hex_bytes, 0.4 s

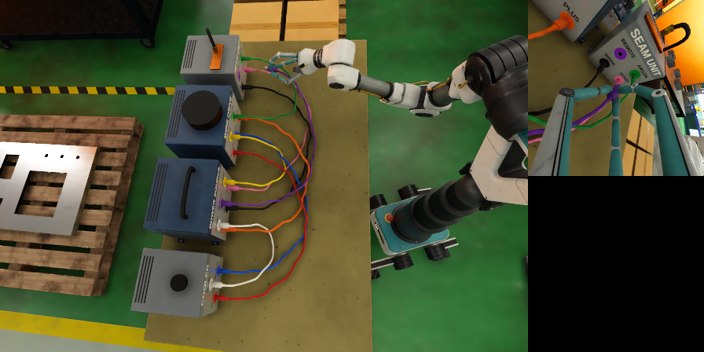R -79 950 752, -79 53 31, 7 -43 90, 12, tips 0 -15 198, 8 4 197, -12 7 199. Base. Camera 1089, -11 94 32, 99 12 0

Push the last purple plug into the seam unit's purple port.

944778A2D9B79036B3FFF80080D7FA7FF8008028018057F9800800800
